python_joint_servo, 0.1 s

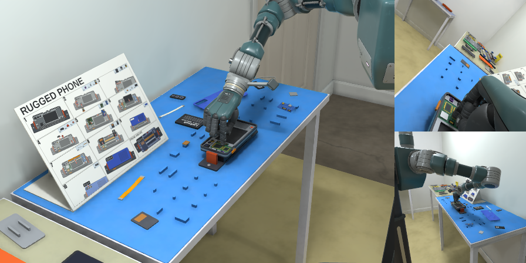R joints 69 53 -100 117 45 -23 24, 449 -15 51, 13 21 -97, 49 84 25, 0, tips 21 44 80, 18 44 123, 6 44 75, -10 40 66, -22 39 60. Torso joints 701. Base. Camera 423 1212 799, 7 -86 -50, -100 -6 -3
arm.servo_j([1.196, 0.929, -1.750, 2.047, 0.788, -0.399, 0.420])
arm.gripper.move(0.000)
arm.move_thumb(0.021, 0.044, 0.080)
arm.move_index(0.018, 0.044, 0.123)
arm.move_middle(0.006, 0.044, 0.075)
arm.move_ring(-0.010, 0.040, 0.066)
arm.move_little(-0.022, 0.039, 0.060)
torso.move(0.701)
base.move(0.000, 0.000, 0.000)

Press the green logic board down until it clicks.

arm.servo_j([1.173, 0.918, -1.758, 2.026, 0.772, -0.405, 0.423])
arm.move_thumb(0.021, 0.044, 0.081)
arm.move_index(0.017, 0.051, 0.125)
arm.move_little(-0.022, 0.038, 0.060)
torso.move(0.700)
